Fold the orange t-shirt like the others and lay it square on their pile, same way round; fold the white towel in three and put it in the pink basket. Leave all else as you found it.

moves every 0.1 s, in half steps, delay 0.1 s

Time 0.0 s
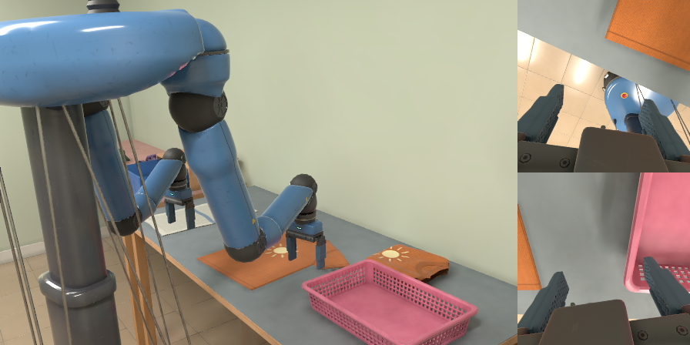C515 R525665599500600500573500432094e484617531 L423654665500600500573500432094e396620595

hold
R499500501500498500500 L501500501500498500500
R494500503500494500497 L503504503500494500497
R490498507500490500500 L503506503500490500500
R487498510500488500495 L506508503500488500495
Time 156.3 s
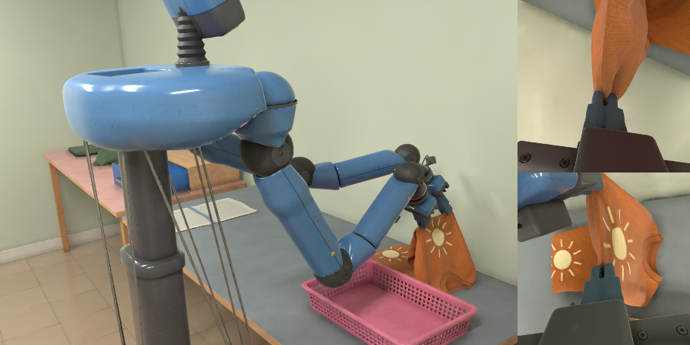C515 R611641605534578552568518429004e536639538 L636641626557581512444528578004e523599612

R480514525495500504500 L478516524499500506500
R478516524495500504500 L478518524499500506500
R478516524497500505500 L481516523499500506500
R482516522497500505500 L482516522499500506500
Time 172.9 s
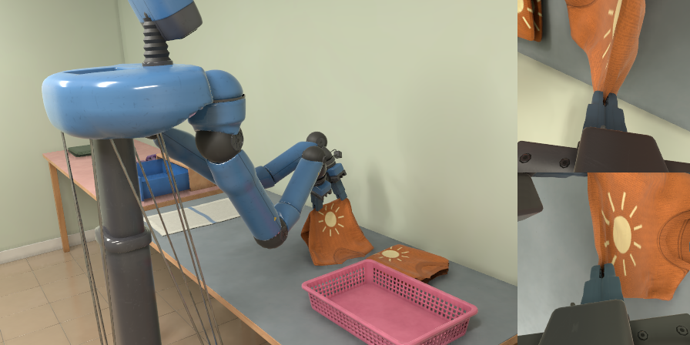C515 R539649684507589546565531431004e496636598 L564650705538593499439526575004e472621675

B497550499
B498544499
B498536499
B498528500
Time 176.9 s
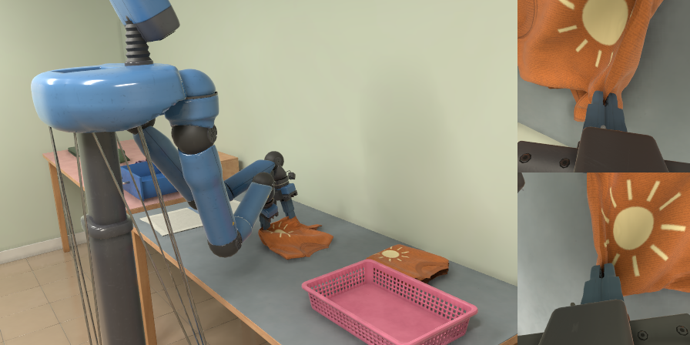C515 R493676705498587550564539434004e465645604 L519676726522597495429520568004e437637691

R474528517 L473528519498498503500
R475524518501498503500 L478524517
R482520515 L482522515499498502500
R486516512 L483518513
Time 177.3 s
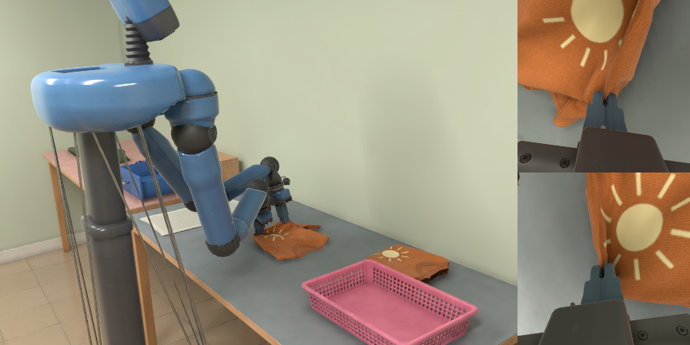C515 R489681708496587550564540434004e464645605 L514681729521598494428519567004e435638692

R488512509 L488514509499500502500
R490506508499500502512 L491510507499500502512
L495502504
R499496502500500500526 L499496502500500500526
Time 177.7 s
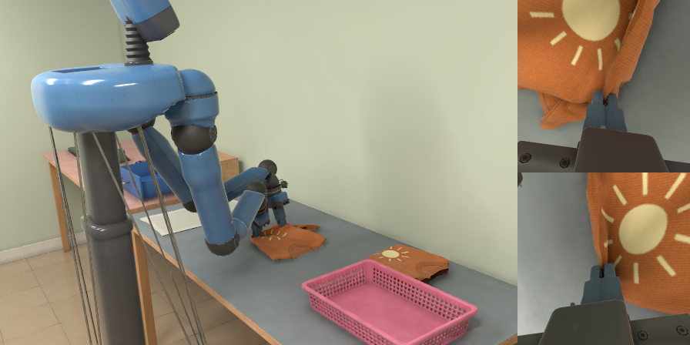C515 R486683710496587549563541434008e464645607 L511684731520598493428519567008e433639692

R500490500 L500490500
R500486500500500500510 L500484500500500500509
R500476500 L500476500
R500466500 L500466500
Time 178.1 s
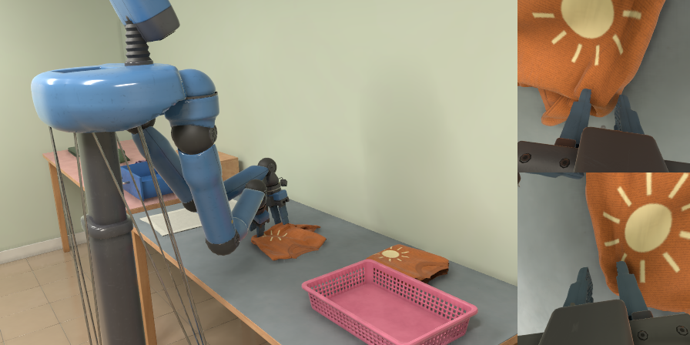C515 R486680711496587549563541434032e464645607 L511681731520598493428519567031e434639693

R500460500 L500458500
R498460499 L500460500
R498474499 L500474500
R500490500
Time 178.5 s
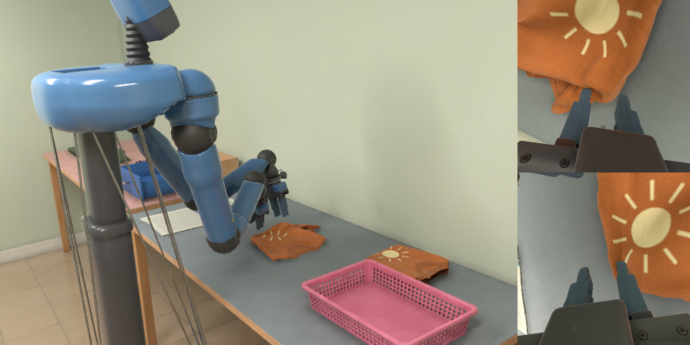C515 R486673710496587549563541434032e464644608 L511673731520598493428519567031e435638694

hold
hold
hold
hold
R504500489499500497500 L509500489502500501500
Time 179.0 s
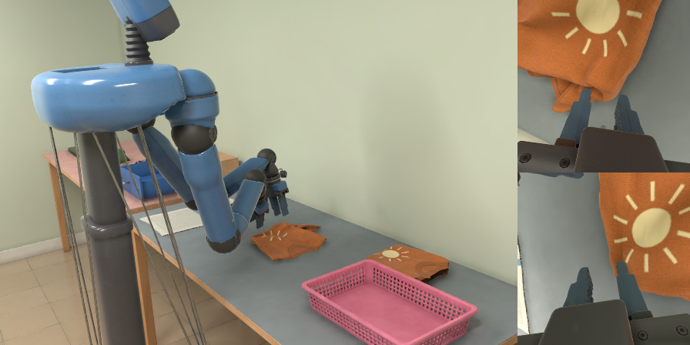C515 R486672710496587549563540434032e464644609 L511673731520598493428519567031e435638694

R510500476496502495500 L521498480503502502500
R515500460492502490500 L535498469505504503500
R522500448488502488500 L545500459506504506500
R526500441488502488500 L551500454508506507500
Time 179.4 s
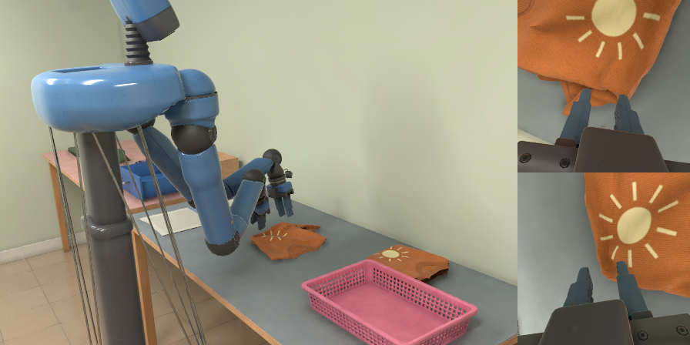C515 R489672704501589546565534432032e464645606 L517673726518598496429516568031e438637692

R526502437488502486503 L554498453509506505503
R526502437486502485500 L555498451509506505500
R525504438485502486500 L553500450508508507500
R527508439484504488500 L553504450505510508500
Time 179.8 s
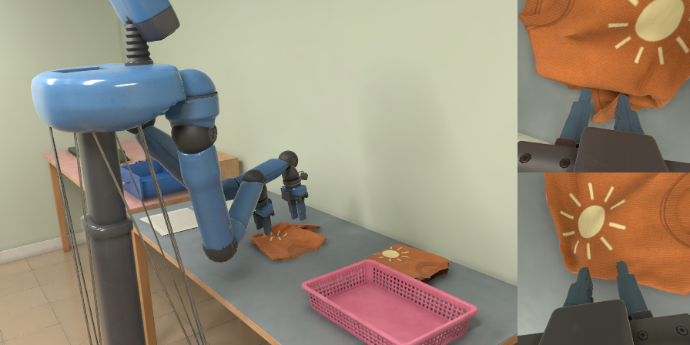C515 R495673690511592537567521428032e462647600 L529673716513599501432508573031e447632689

R527514439480504490500 L550512451502510508500
R525518443482502491500 L548518452502510508500
R524520449484502492500 L543520456503510507500
R516518461487502495500 L534516467502508504500
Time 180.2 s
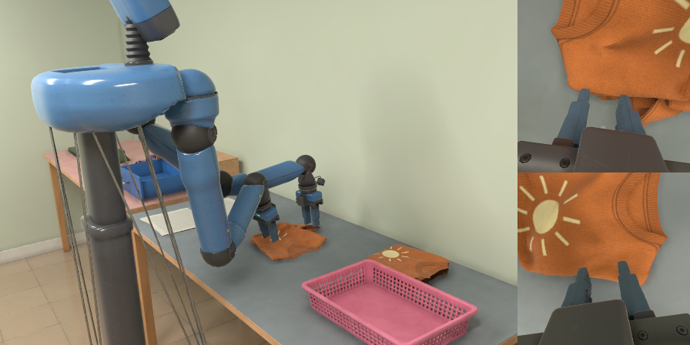C515 R500676678518595524566506425035e461648595 L540676705506600503437502578034e458625685

R512512472490502497500 L522510478501504503500
R505506487 L510506487499502502500
L502502497
hold
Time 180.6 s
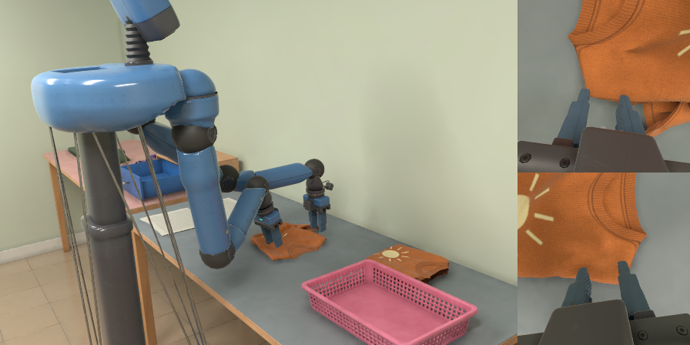C515 R503679673520596519565501424035e460649593 L544678701504600503440500580034e463619683

hold
R499510497 L498508499
R499520495498500499500 L497518498
R498528492 L498526496
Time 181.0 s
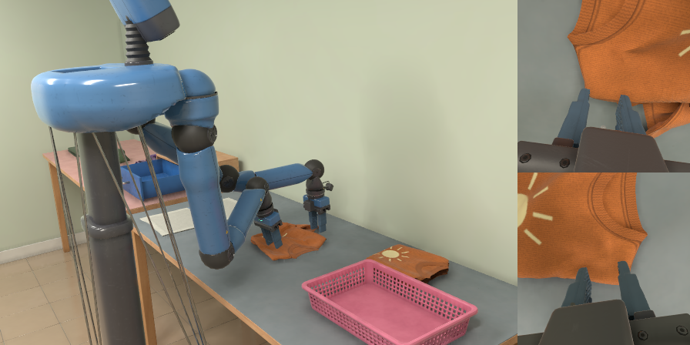C515 R503680672521596518565500424035e460649592 L544680701504600503440500580034e463619683

R496532491 L498528496
R496530491 L498526496
R497524493 L497520498
R498514496 L498512499
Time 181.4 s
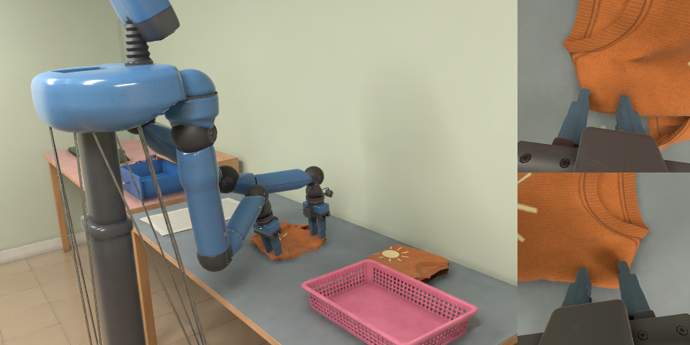C515 R502687670521596518565500424035e459649589 L543686700504600503440500580034e463620683

R498504499500500500497
R500500500500500500509
L500498500501502498497
hold
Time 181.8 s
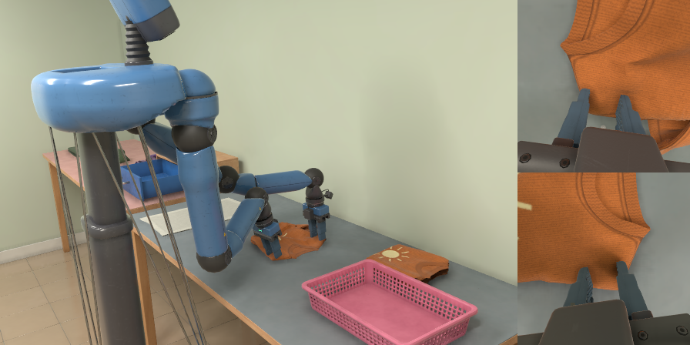C515 R502688670521596518565500424032e459649588 L543687700504600503440500580034e463620683

L498500499500500500500
hold
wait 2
L500500500
R500502500 L500504500500500500503
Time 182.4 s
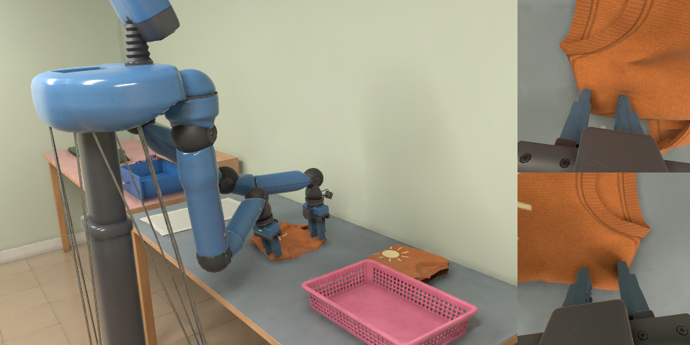C515 R502688670521596518565500424034e459649588 L543687700505600503440500580031e462620682

R502506501 L500506500
R502506501 L500506500
R500504500 L500506500
R500506500 L500508500
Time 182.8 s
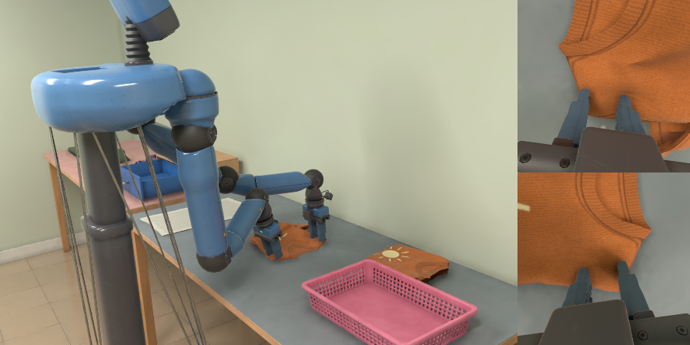C515 R502689671521596518565500424034e459649589 L543688700505600503440500580034e463620682

R500506500 L500508500500500500497
R502506501 L500506500
L502506501
hold
